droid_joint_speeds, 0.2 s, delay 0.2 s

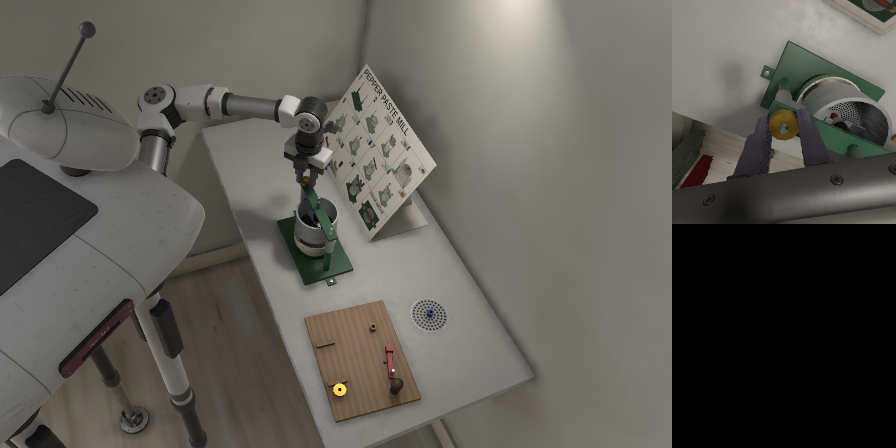R joints -39 98 78 111 78 99 104, 670 -132 181, 0 0 -100, 4 -100 0, 27. Torso joints 585. Camera -199 -634 1304, 56 26 -79, 52 -85 9

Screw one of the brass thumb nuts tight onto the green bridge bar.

[-0.01, 0.14, 0.10, -0.02, -0.08, -0.14, 0.61, 1.00, 0.001]
